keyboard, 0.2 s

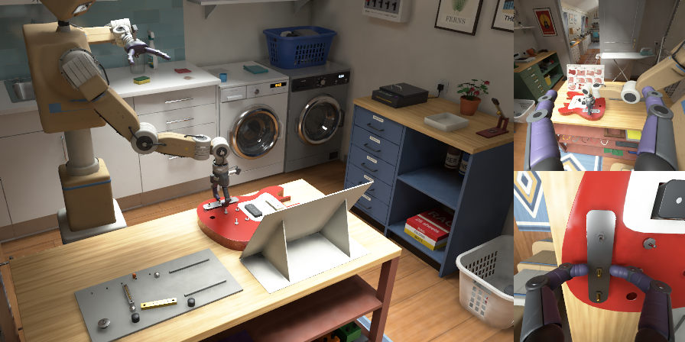R -114 930 1533, 0 100 0, 51 0 -86, 28, tips 0 -22 130, 0 22 130. L -395 435 1753, 61 21 -76, -78 0 -62, 126, tips 0 75 146, 0 -74 147. Base. Camera 979, 1 46 89, 100 -3 0

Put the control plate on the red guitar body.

R> d1 x15
